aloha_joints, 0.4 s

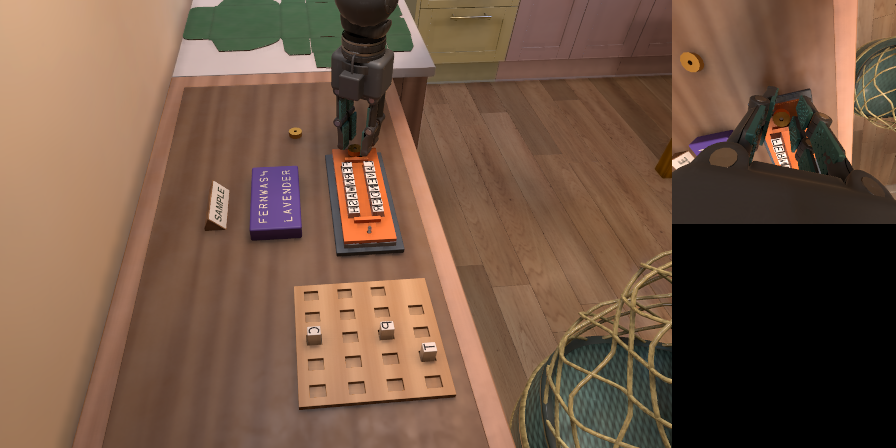R joints 117 33 54 108 -73 -65 -10, 706 -105 60, 1 0 -100, -96 28 -1, 27. Torso joints 527. Camera 630 606 555, 11 -71 -70, -99 -16 1
[2.049, 0.584, 0.942, 1.892, -1.283, -1.132, -0.174, 0.24, 0.527]

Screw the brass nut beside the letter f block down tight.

[1.993, 0.604, 1.009, 1.868, -1.314, -1.181, -0.824, 0.24, 0.528]
